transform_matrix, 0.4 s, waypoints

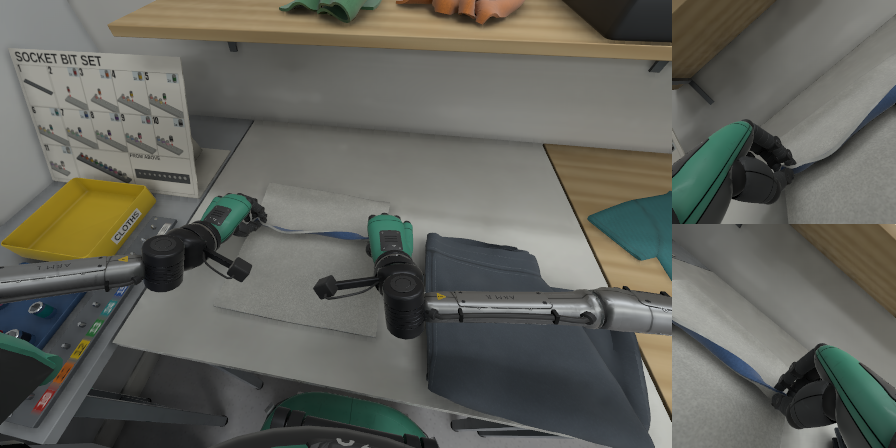R 452 2 829, 46 7 -88, 88 12 47, 0, tips 18 43 123, 20 59 127, 2 51 125, -12 47 122, -27 49 109. L 456 253 831, 46 -7 -89, -88 12 -46, 0, tips 16 -47 122, 24 -56 126, 4 -55 125, -12 -50 122, -27 -52 109. Base. Head 10 45. Camera 134 14 1286, 60 12 -79, 17 -98 -2
right matrix: -0.143 0.876 0.460 0.452 0.990 0.123 0.074 0.002 0.009 0.466 -0.885 0.829; gripper: 0.000; thumb: 0.018 0.043 0.123; index: 0.020 0.059 0.127; middle: 0.002 0.051 0.125; ring: -0.012 0.047 0.122; little: -0.027 0.049 0.109
left matrix: -0.139 -0.879 0.456 0.456 -0.990 0.122 -0.066 0.253 0.002 -0.461 -0.888 0.831; gripper: 0.000; thumb: 0.016 -0.047 0.122; index: 0.024 -0.056 0.126; middle: 0.004 -0.055 0.125; ring: -0.012 -0.050 0.122; little: -0.027 -0.052 0.109
base: 0.000 0.000 0.000
head: 0.175 0.785

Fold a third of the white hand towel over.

right matrix: -0.143 0.877 0.459 0.453 0.990 0.122 0.074 0.002 0.009 0.465 -0.885 0.829; thumb: 0.020 0.073 0.106; index: 0.020 0.034 0.116; middle: 0.004 0.043 0.120; ring: -0.012 0.048 0.122; little: -0.028 0.049 0.109
left matrix: -0.139 -0.877 0.460 0.458 -0.990 0.123 -0.063 0.252 -0.002 -0.465 -0.886 0.832; thumb: 0.020 -0.072 0.107; index: 0.020 -0.036 0.117; middle: 0.005 -0.046 0.120
